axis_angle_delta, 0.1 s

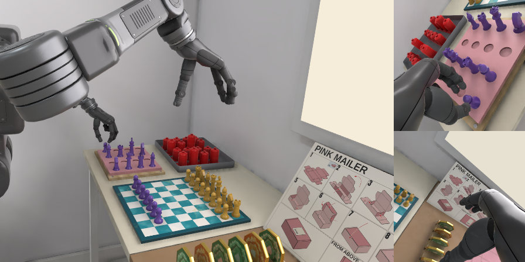R 433 -342 412, 5 0 -100, 100 0 5, 96, tips 15 -12 123, 21 106 124, 4 106 125, -13 107 122, -28 104 102. L 363 412 79, 5 -3 -100, -87 49 -5, 24, tips 15 -27 124, 23 -66 125, 6 -67 126, -10 -40 66, -21 -39 60. Base. Camera 88 -1032 565, 42 86 -28, 91 -42 7

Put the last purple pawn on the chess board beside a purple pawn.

right position: 0.0 0.0 0.0; rotation: 1.00 -0.01 -0.09 0.1; thumb: 0.0 0.0 0.0
left position: 0.0 0.0 -1.3; rotation: 0.86 0.49 -0.17 0.1; gripper: 2.5; thumb: 0.0 0.0 0.0; middle: 0.0 -0.1 -0.1; ring: 0.0 0.0 0.0; little: 0.0 0.0 0.0
base: 0.0 0.0 0.0
